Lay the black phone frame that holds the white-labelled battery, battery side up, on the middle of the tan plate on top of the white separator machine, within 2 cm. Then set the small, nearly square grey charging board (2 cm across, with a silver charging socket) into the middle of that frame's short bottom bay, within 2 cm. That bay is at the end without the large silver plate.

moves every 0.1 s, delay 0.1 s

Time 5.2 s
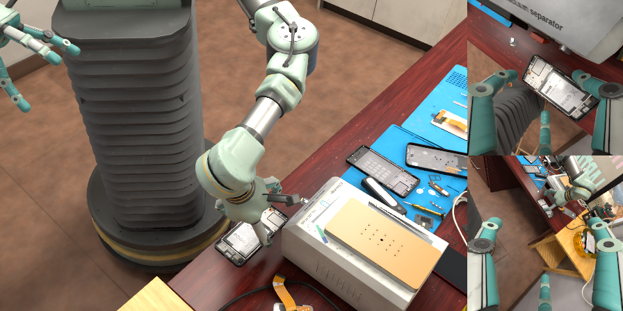C547 R419627422574562474474489404142t500418647i571541647m429541647e326639449 L512693388526593527530519406097t500557647i549472647m451472647e528624435

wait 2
L499500501
L498502501
L498504501
L499505501
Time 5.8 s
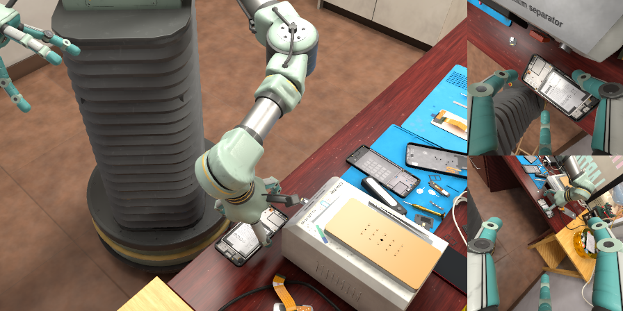C547 R419627422574562474474489404142t500418647i571541647m429541647e326639449 L512694388526593527530519407097t500557647i549472647m451472647e528624435

L500505501
L500505501
L500505502
L500505502
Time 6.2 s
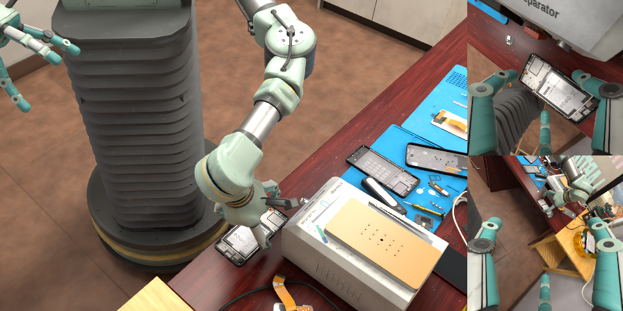C547 R419627422574562474474489404142t500418647i571541647m429541647e326639449 L512696388526593527530519407097t500557647i549472647m451472647e527626434

L500505502
L500505501
L500505501
L500505501
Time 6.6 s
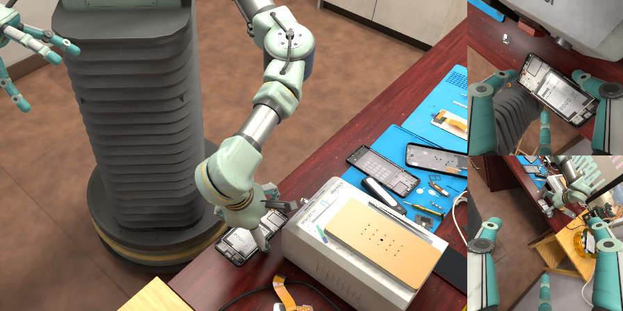C547 R419627422574562474474489404142t500418647i571541647m429541647e326639449 L512698388526593527530519407097t500557647i549472647m451472647e527627435

L500505501
L500498502
hold
Lt500502500
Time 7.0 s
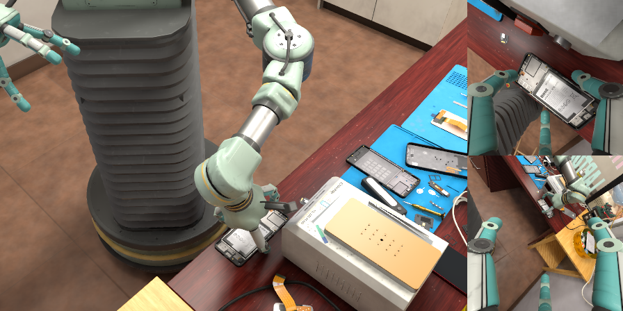C547 R419627422574562473474489404142t500418647i571541647m429541647e326639449 L512699388526593526530518406097t500556647i549472647m451472647e526628435

Lt500501500
hold
hold
Lt500495500i496502500m504502500
L500499501t500488500i490506500m510505500
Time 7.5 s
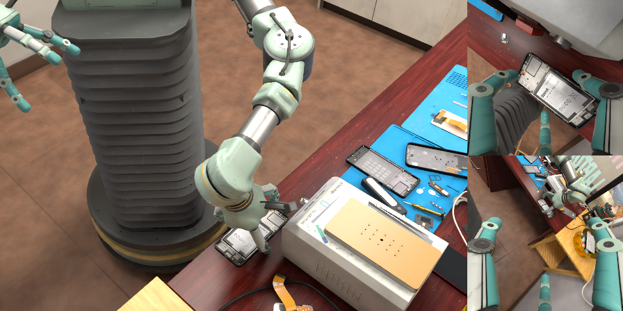C547 R419627422574562474474489404142t500418647i571541647m429541647e326639449 L512699388526593527530519406098t500557647i549472647m451472647e527628435

Li490506500m510505500
Lt500493499i490506496m510506496
Lt500503500i490506491m499500500
Li489506487
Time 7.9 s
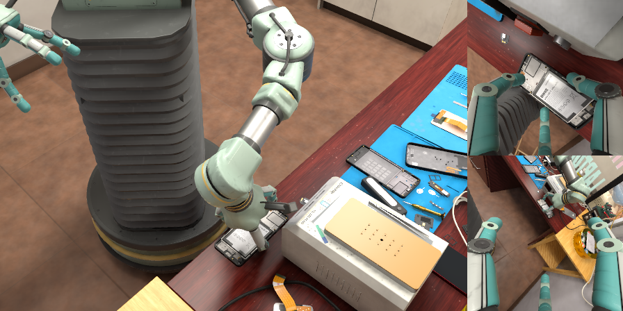C547 R419627422574562474474489404142t500418647i571541647m429541647e326639449 L512699388526593527530519406074t500548647i537479645m461477645e526628434

Lt500503500i490506490
L501500502i491505494
Lt500499500i501499501m502502500
Lt500492499i498501500m510506499
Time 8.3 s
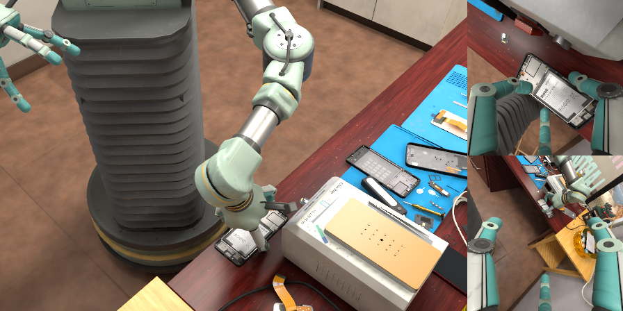C547 R419627422574562474474489404142t500418647i571541647m429541647e326639449 L512699388526593527530519406070t500551647i524486633m457475647e526628435

L500499501t500493499i500500501m509505499
Lt500492499i496502496m509506499
Lt500492499i496502496m508506499
Lt500492500i496502497m508507499
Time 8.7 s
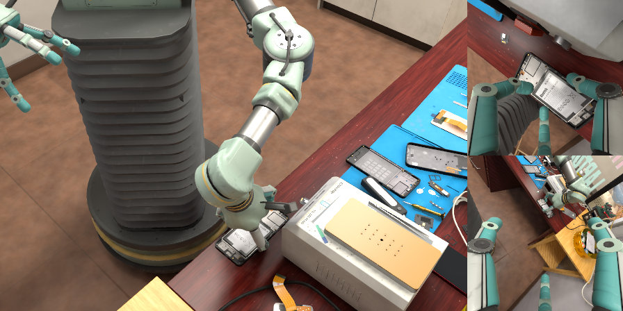C547 R419627422574562473474489404142t500418647i571541647m429541647e326639449 L512699388526593527530519407062t500546646i523486632m463476646e526628435

Lt500491499i496503498m509508496
Lt500493499i496503499m510508496
Lt500491499i496502499m511509495
L501499502i497502499m512511496
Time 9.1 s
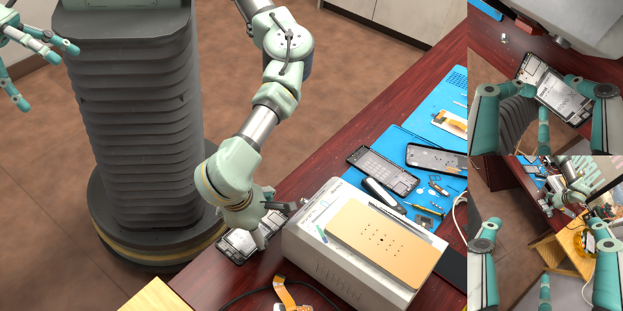C547 R419627422574562473474489404142t500418647i571541647m429541647e326639449 L512699388526593526530518406055t500543646i519489630m465476645e526628435

L501498502t500490498i497502499m512512495
L501496502t500488498m513513496
L500495502t500487497i497501499m513514495
L500493502t500486496m513515495
